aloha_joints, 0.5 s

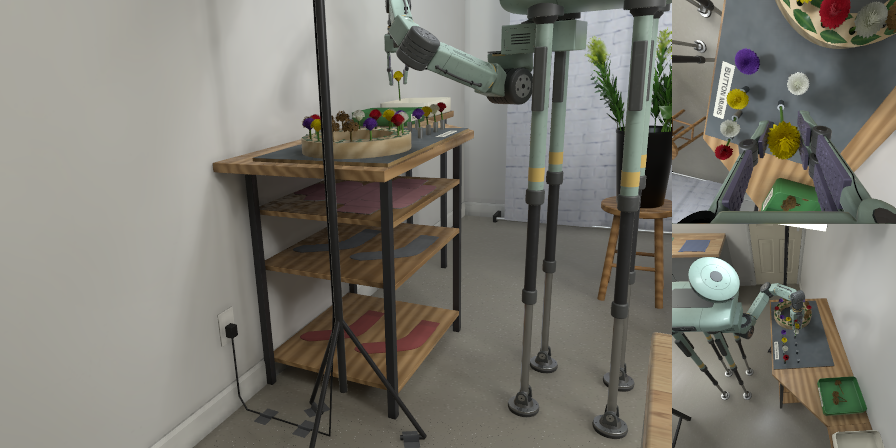R joints -64 107 56 113 -121 -106 5, 603 -3 1057, 5 -10 -99, 91 41 1, 33. Torso joints 605. Base. Camera -249 1802 1130, 51 -81 -28, -85 -52 -6
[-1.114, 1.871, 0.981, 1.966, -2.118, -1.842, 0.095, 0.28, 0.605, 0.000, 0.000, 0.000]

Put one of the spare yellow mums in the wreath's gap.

[-1.485, 1.866, 0.964, 1.999, -2.189, -1.843, 0.618, 0.27, 0.606, 0.000, 0.000, 0.000]
